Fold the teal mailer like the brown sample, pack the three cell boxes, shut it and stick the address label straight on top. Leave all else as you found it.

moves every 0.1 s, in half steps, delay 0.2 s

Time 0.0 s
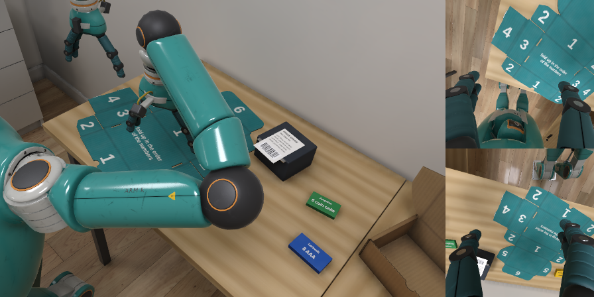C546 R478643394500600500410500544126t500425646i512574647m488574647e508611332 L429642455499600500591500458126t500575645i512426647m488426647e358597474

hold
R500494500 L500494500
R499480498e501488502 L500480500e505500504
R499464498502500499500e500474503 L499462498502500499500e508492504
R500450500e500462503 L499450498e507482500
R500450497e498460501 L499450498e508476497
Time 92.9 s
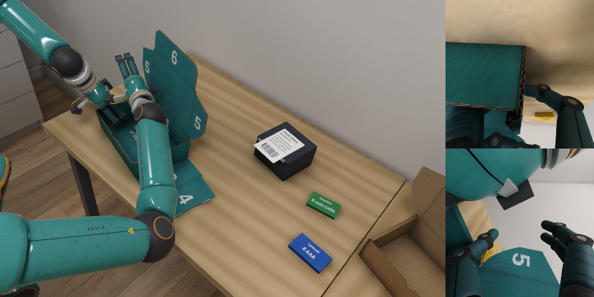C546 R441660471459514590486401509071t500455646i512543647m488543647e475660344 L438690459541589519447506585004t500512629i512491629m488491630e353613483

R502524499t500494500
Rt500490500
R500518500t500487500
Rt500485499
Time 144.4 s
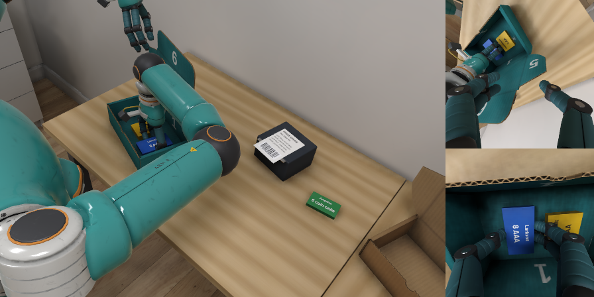C546 R464688432500600500449500586043t500470645i512530646m488530647e503626368 L457636476531592476513521597065t500542645i512460647m488460647e370607479

hold
Rt500512498i500490498m500490498
R502500499t500504499i500497499m500497499
R502498499t500499500i500501500m500501500
R500492500t500498500i500502500m500502500
R500458500t500497500i500503500m500503500
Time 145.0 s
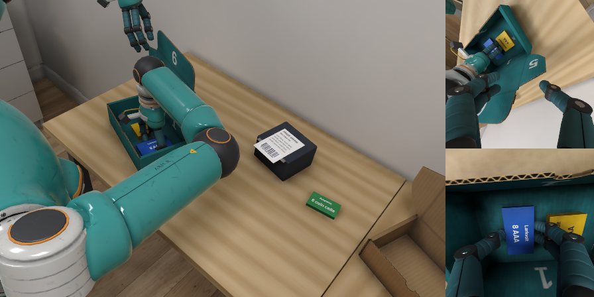C546 R464690433500600500449500586044t500469645i512530646m488530646e503627368 L457636476531592476513520597065t500542645i512460647m488460647e370607479

R500422500t500496500i500504500m500504500
R500404497t500489500i500512500m500511500
R503410490t500486500i500515500m500514500
R516430468500504500500
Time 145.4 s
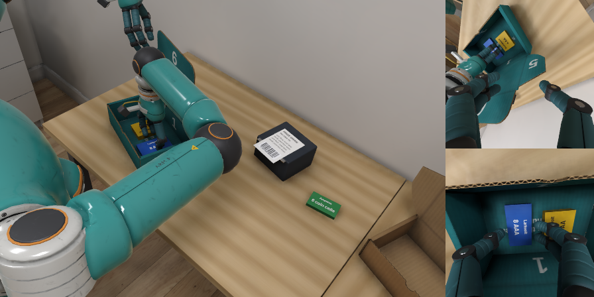C546 R465681433500600500449500586050t500466645i512533646m488533646e504623368 L457636476531592476513520597065t500542645i512460647m488460647e370607479

R529454440500508500500m500507500e549476455
R544474413500512500500e565488430 L502500499
R552486397498516501500e568498415
R554492393498516501500t500499500e565502404
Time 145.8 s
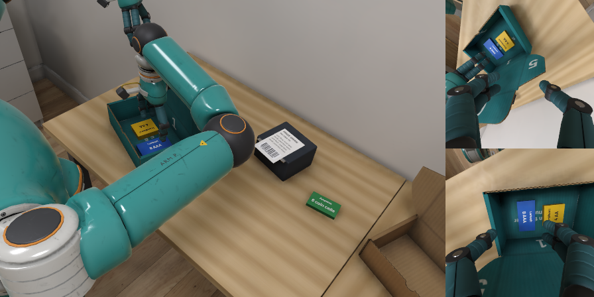C546 R468666426500600501451499587077t500453645i512547646m488546646e510615363 L457636476531592476513521597065t500542645i512460647m488460647e370607479

R555496392497516500500e559502399
R557494398497518500500e549498397
R564494410498520501500e541496395
R582496437500524500500
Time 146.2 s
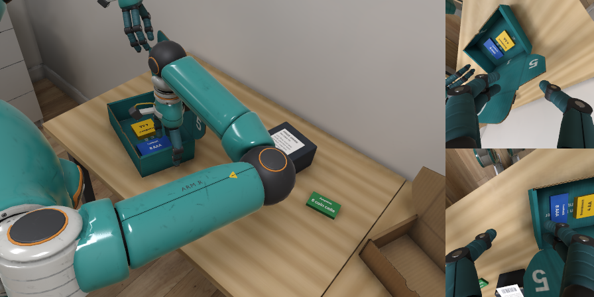C546 R480663404500600501462499592079t500452645i512547646m488547647e524615343 L458636476531592476513521597065t500542645i512460647m488460647e370607479

R599500464499528498500
R611498487497532500500
R619500497498536501500
R620500501500536500500
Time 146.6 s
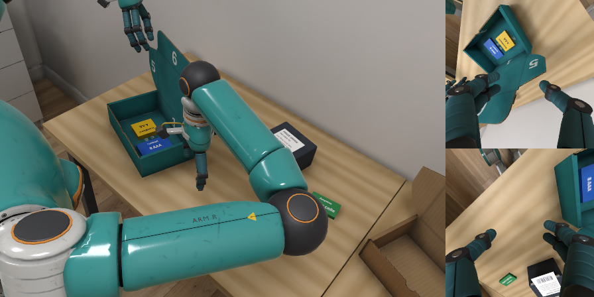C546 R497662390500600501479499598079t500451645i512547646m488547647e531614323 L458636476531592476513520597065t500542645i512460647m488460647e370607479

R617502501502536499500
R614506501500534500500
R613508499500534500500
R613508499499534498500e499494506
